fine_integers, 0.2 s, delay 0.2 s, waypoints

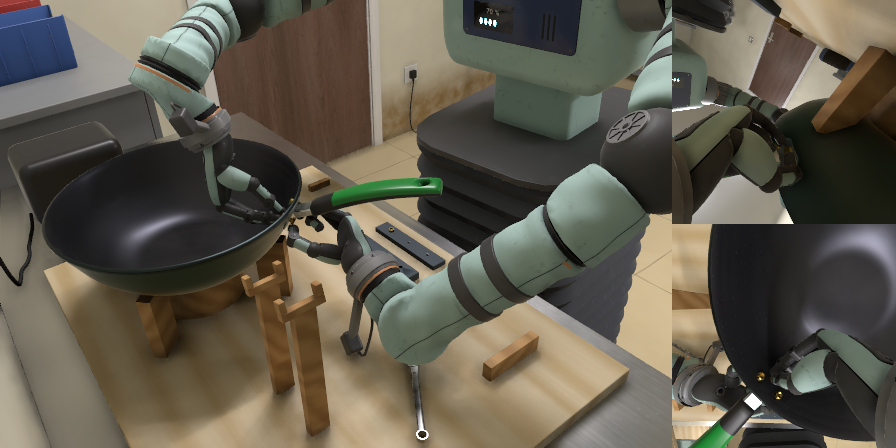R 498 -48 1005, -51 72 -46, 30 -36 -88, 0, tips 11 38 103, 18 44 105, 4 44 105. L 487 -35 997, 53 -78 34, 84 52 -12, 6, tips 15 -26 90, 15 -53 91, 5 -36 62. Base. Camera 831 484 1397, -52 -65 -56, -75 66 -7
49762,-4789,100542,-19641,-6656,3594,0,1128,3769,10334,1793,4356,10513,364,4396,10519,48665,-3453,99681,5282,11714,-9496,632,1503,-2573,9015,1476,-5294,9134,511,-3636,6210,0,0,0

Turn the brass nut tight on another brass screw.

49625,-4651,100374,-19668,-6697,3589,0,1333,4129,10225,1729,4055,10413,379,4345,10549,48709,-3436,99654,5280,11712,-9496,277,1503,-2973,9015,1576,-4894,9134,528,-3668,6103,-2,1,2
